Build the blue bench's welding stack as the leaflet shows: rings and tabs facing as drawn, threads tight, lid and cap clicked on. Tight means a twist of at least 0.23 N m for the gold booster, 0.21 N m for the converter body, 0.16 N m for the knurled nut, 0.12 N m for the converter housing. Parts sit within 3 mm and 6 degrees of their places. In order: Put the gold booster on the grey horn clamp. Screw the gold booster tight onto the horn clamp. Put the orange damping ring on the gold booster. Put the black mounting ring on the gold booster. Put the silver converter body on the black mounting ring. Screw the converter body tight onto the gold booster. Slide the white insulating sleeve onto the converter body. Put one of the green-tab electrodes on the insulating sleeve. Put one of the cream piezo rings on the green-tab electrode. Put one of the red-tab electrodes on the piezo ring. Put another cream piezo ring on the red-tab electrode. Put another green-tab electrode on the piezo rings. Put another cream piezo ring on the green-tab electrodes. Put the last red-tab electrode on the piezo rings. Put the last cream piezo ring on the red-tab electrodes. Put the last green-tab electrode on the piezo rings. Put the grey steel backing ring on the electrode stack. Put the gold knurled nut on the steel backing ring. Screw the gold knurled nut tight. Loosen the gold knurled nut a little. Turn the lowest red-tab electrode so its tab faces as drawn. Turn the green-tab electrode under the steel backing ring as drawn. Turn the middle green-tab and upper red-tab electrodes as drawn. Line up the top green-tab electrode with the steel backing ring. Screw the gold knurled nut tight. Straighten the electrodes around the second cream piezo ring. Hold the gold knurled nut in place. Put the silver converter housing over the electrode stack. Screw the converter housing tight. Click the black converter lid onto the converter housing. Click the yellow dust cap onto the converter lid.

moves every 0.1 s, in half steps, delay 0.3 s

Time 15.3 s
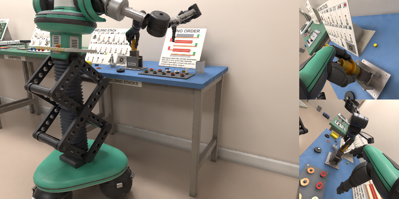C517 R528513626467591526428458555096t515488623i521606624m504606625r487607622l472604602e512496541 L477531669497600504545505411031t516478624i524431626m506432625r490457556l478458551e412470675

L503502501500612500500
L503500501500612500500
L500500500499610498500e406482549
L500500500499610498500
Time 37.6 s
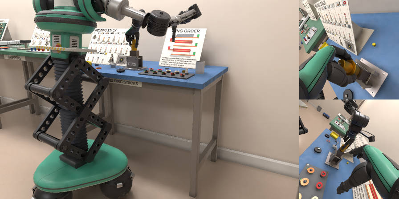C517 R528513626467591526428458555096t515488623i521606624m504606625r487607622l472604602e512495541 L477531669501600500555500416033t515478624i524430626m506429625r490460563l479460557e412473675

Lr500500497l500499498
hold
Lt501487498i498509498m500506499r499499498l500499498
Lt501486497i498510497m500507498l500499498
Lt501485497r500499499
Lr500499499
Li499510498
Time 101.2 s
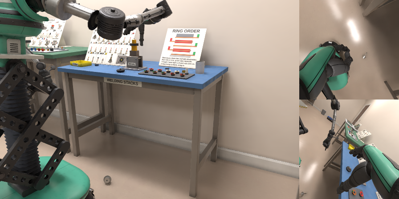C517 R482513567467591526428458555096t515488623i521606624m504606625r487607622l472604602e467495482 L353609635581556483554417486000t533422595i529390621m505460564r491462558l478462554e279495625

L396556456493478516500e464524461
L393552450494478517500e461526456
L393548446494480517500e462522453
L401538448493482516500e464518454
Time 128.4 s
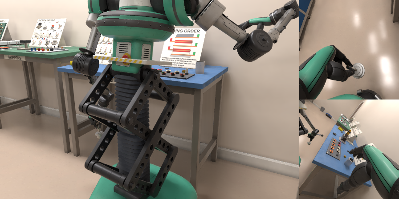C517 R620514552467591526428458555096t515488623i521606624m504606625r487607622l472604602e598513480 L421644595514599500599486497000t515462624i516444625m506455563r490457556l478458551e431537528

hold
R500496500500500500500
R500496500 L500496500
L500494500
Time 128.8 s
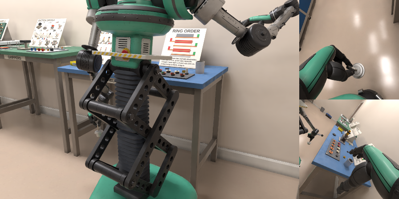C517 R620513552467591526428458555096t515488623i521606624m504606625r487607622l472604602e598512481 L421643594514599500599486497000t515462624i516444625m506455563r490457556l478458551e433536528

L497484502502502499500e483492494
L491468505500506500500e463486491
L485448506500510500500t503475489e439476486
L484434509500514500500e421466487
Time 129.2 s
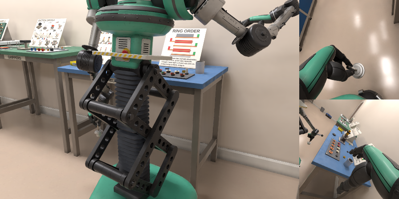C517 R620513552467591526428458555096t515488623i521606624m504606625r487607622l472604602e598512481 L421643594513599500599487497000t515462624i516444625m506455563r490457556l478458551e432536528

L481420511500520500500e402450494
L477410513500524500500e398440499
L476404511500528500500e416438490
L477404513500530500500e441442478
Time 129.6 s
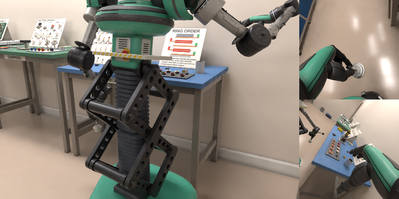C517 R620513552467591526428458555096t515488623i521606624m504606625r487607622l472604602e598512481 L418632596512599500599488489000t515462624i516444625m506455563r490457556l478458551e417529525

L477404516501534502500
L478404517501538502500
L477404520501540502500
L478404522501542502500
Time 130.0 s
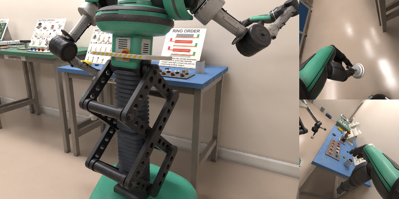C517 R620513552467591526428458555096t515488623i521606624m504606625r487607622l472604602e598512481 L413612598511599497594488469000t515462624i516444625m506455563r490457556l478458551e403517522

L481406523503544501500e475438473
L482406522503546501500e499454459
L482406524503546501500e507462452
L484406528503548501500e505466465
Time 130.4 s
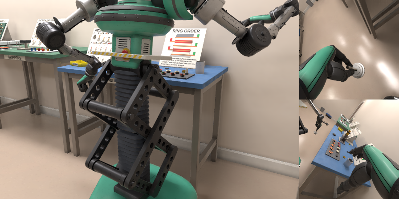C517 R620513552467591526428458555096t515488623i521606624m504606625r487607622l472604602e598512481 L408593602508600495582490443000t515462624i516444625m506455563r490457556l478458551e394502519

L487408533504548502500e501470478
L489406536504548502500e497472486
L492408539503548501500e491476496
L494412542503546501500e488486507
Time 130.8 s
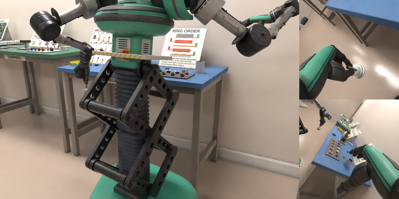C517 R620513552467591526428458555096t515488623i521606624m504606625r487607622l472604602e598512481 L405576607506600494562491422000t515462624i516444625m506455563r490457556l478458551e395497512

L501414550504546500500e489504520
L504420555503544501500e489528534
L508424562503542501500e490548552
L513428566503540501500e492560567
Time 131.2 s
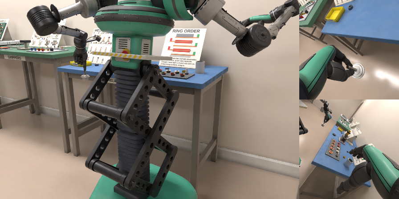C517 R620513552467591526428458555096t515488623i521606624m504606625r487607622l472604602e598512481 L404555616503600495529494404000t515462624i516444625m506455563r490457556l478458551e392493513

L518436572502538499500e495568588
L523444577502534499500e499564602
L528454581502530499500e492538606
L534462584503526501500e481504603
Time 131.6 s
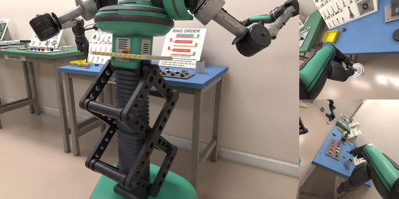C517 R620513552467591526428458555096t515488623i521606624m504606625r487607622l472604602e598512481 L406539629501600496499496400000t515462624i516444625m506455563r490457556l478458551e391504527

L540474586503522501500
L542484586502518499500
L544494585502512499500
L544502585502508499500
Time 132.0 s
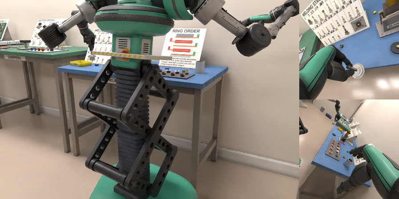C517 R620513552467591526428458555096t515488623i521606624m504606625r487607622l472604602e598512481 L412531646501600497479497402000t515462624i516444625m506455563r490457556l478458551e388507548

L548512583
L549520582e505466580
L549530578e507462577
L547538574
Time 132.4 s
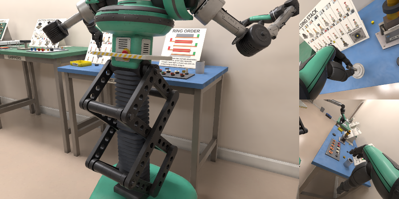C517 R620513552467591526428458555096t515488623i521606624m504606625r487607622l472604602e598512481 L421530664501600497470498405000t515462624i516444625m506455563r490457556l478458551e387502567

L543546563
L537548553
L523546533
L513538518
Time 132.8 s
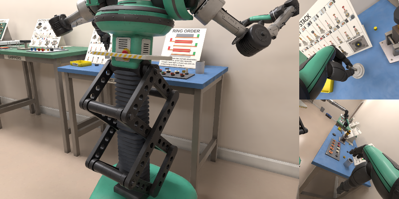C517 R620513552467591526428458555096t515488623i521606624m504606625r487607622l472604602e598512481 L431536680501600497470497405000t515462624i516444625m506455563r490457556l478458551e390495583

L506526506
hold
hold
hold
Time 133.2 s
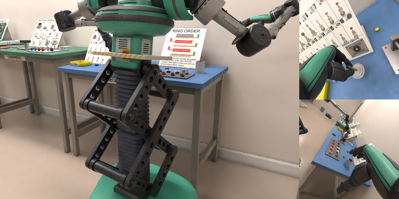C517 R620513552467591526428458555096t515488623i521606624m504606625r487607622l472604602e598512481 L435545687501600497470498405000t515462624i516444625m506455563r490457556l478458551e391492588

hold
L503504498501500502500
L506512499
L504520500
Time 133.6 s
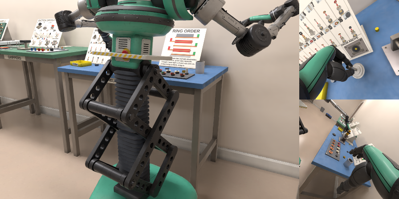C517 R620513552467591526428458555096t515488623i521606624m504606625r487607622l472604602e598512481 L435546687501600498470498405000t515462624i516444625m506455563r490457556l478458551e391492588

L500524500e500494504
L500520500
L502512499
L502504499
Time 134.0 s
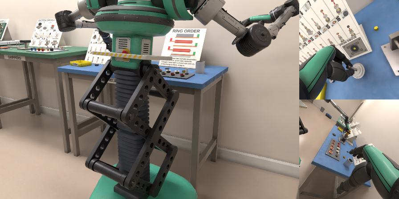C517 R620513552467591526428458555096t515488623i521606624m504606625r487607622l472604602e598512481 L436548687500600498470498405000t515462624i516444625m506455563r490457556l478458551e392492588

hold
hold
L500500500t503481493i504520491
Lt501494498i501507498
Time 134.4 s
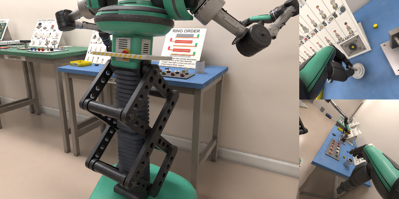C517 R620513552467591526428458555096t515488623i521606624m504606625r487607622l472604602e598512481 L436551687500600498470498405000t515462624i516444625m506455563r490457556l478458551e392491589

Lt500501500i500499500
Lt500501500i500499500
Lt500501500i500499500
Lt500502500i500498500
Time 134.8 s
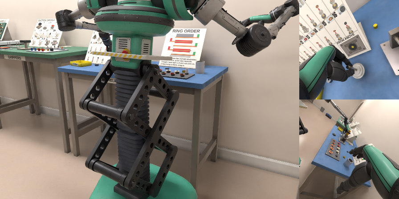C517 R620513552467591526428458555096t515488623i521606624m504606625r487607622l472604602e598512481 L436552687500600498470499405000t515463625i516443626m506455563r490457556l478458551e392491589

Lt500506499i499495499m500500502r500501501l500501501
Lt500510500i499489499m500499504r500500503l500501504
Lt500510500m500501506r500502506l500501503
Lm500501504r500501503l501501505
Lm500502505r500503504l501501504
